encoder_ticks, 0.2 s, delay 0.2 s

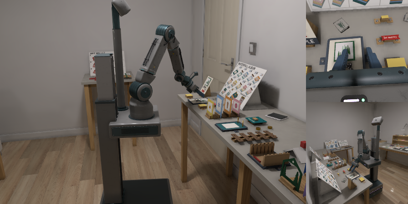R joints -30 25 15 130 63 -34 143, 496 287 65, 73 11 -68, 15 -99 0, 43. Torso joints 453. Base. Camera 90 -1500 564, 3 96 -29, 100 -4 -3
1703,2333,2222,3522,2760,1659,3680,43,453,0,0,2048

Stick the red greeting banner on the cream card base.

1832,2322,2195,3521,2614,1757,3706,78,453,0,0,2048
